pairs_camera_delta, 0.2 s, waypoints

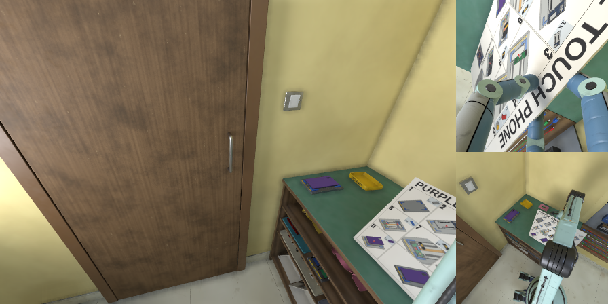R 661 202 404, -3 88 48, 97 -9 23, 19, tips 0 0 143, 18 19 150, -19 19 150. Base. Head -33 29. Camera 620, 0 -88 -48

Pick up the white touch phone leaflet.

position x=+0 y=+2 z=+1 rotation rx=+0.5 ry=+0.6 rz=-1.6 grip=+4 thumb thumb_x=+0 thumb_y=-6 thumb_z=+4 index index_x=+8 index_y=+4 index_z=+1 middle middle_x=-8 middle_y=+4 middle_z=+1 | base forward=-1 left=+0 turn_left=+0.0
